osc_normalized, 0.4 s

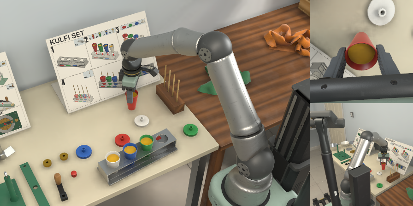R 204 -519 95, 0 0 -100, 64 77 0, 49. Base. Camera 759 550 1299, -37 -59 -72, -87 49 4

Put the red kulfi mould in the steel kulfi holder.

[-0.031, 0.521, 0.182, 0.000, 0.000, 0.000, 0.30, 0.000, 0.000, 0.000]
